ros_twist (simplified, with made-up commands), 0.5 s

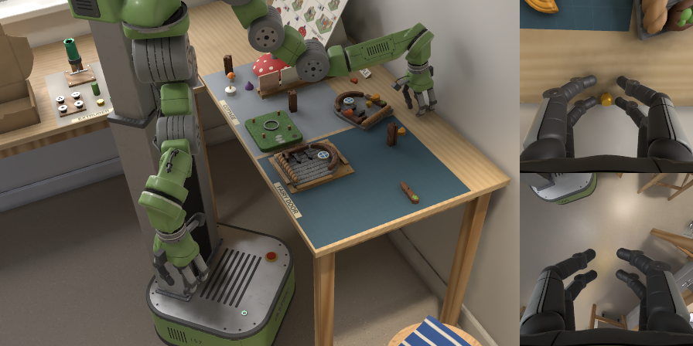R 209 -477 888, 0 0 -100, 97 -24 0, 29, tips 18 -22 146, 18 23 147, -18 23 146, -18 -23 146. L 557 440 780, 11 10 -99, -70 72 0, 28, tips 18 22 146, 18 -22 147, -18 -22 146, -18 22 146. Base. Camera 726 -1140 1915, -32 67 -67, 93 37 -7

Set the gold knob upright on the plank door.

right_twist: {linear: {x: 0.000, y: 0.000, z: 0.000}, angular: {x: 0.00, y: 0.00, z: 0.00}}
right_gripper: {position: 0.029}
right_thumb: {thumb_x: 0.000, thumb_y: 0.000, thumb_z: 0.000}
right_index: {index_x: 0.000, index_y: 0.000, index_z: 0.000}
right_middle: {middle_x: 0.000, middle_y: 0.000, middle_z: 0.000}
right_ring: {ring_x: 0.000, ring_y: 0.000, ring_z: 0.000}
left_twist: {linear: {x: 0.000, y: -0.001, z: 0.000}, angular: {x: 0.00, y: 0.00, z: 0.00}}
left_gripper: {position: 0.008}
left_thumb: {thumb_x: 0.000, thumb_y: -0.014, thumb_z: 0.000}
left_index: {index_x: 0.000, index_y: 0.018, index_z: -0.002}
left_middle: {middle_x: 0.000, middle_y: 0.016, middle_z: -0.002}
left_ring: {ring_x: 0.000, ring_y: -0.018, ring_z: -0.002}
cmd_vel: {linear: {x: 0.000, y: 0.000}, angular: {z: 0.000}}
